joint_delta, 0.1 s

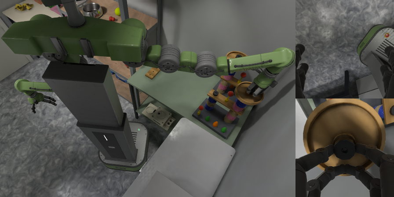R joints 92 80 -8 39 122 145 82, 59 -833 1141, 0 0 -100, 62 -78 0, 27, tips 18 -21 145, 18 22 146, -18 4 140, -18 -5 140. L joints 102 -19 30 94 130 135 148, 10 507 842, 0 0 -100, 51 -86 0, 126, tips 18 74 147, 18 -74 147, -18 -74 147, -18 74 147. Torso joints 774. Base. Camera -546 -357 1942, 53 9 -84, 12 -99 -3

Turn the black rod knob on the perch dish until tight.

R502486507521474533613485t500536480i500450467m500470479r500530479 L500499500501500500500500 B500500500
